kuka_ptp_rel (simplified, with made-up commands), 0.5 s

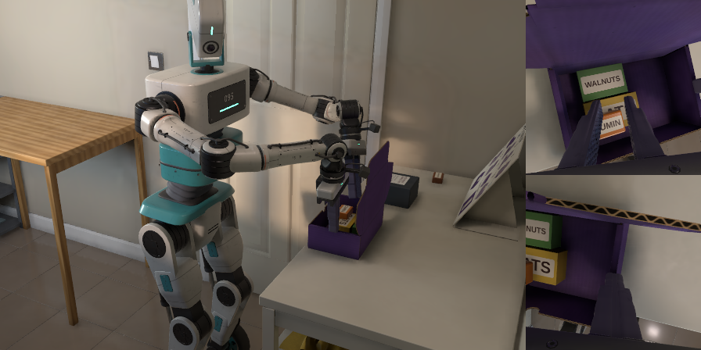R joints 83 21 -85 72 90 -83 46, 546 -69 929, -1 18 -98, 7 -98 -18, 0. L joints 63 35 -58 100 67 -85 57, 536 105 961, 27 -29 -92, -1 -95 30, 30. Torso joints 395. Base. Camera 1112 -1402 1694, -47 79 -39, 86 52 0

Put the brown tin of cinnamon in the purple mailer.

R: PTP_REL {A1 4.75, A2 10.35, A3 0.85, A4 14.24, A5 1.75, A6 -2.21, A7 -11.99}
R: GRIP(35.0)
L: PTP_REL {A1 -3.22, A2 16.13, A3 2.74, A4 9.96, A5 -1.57, A6 4.67, A7 -3.39}
L: GRIP(70.0)
